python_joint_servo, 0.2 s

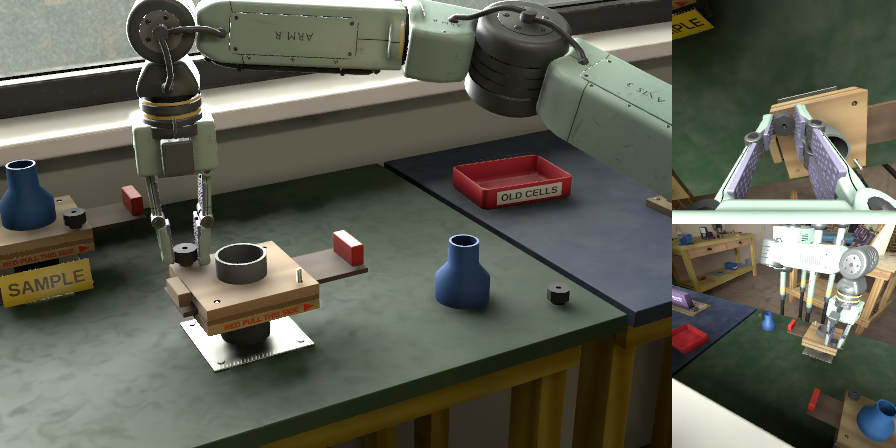R joints -34 108 -96 56 -71 95 82, 524 577 104, 0 0 -100, 14 -99 0, 25. Torso joints 618. Camera -446 494 542, 91 -8 -40, -10 -100 -2
arm.servo_j([-0.592, 1.893, -1.679, 0.986, -1.247, 1.663, 1.438])
arm.gripper.move(0.025)
torso.move(0.618)

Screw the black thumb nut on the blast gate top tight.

arm.servo_j([-0.587, 1.911, -1.710, 0.995, -1.212, 1.643, 1.913])
arm.gripper.move(0.016)
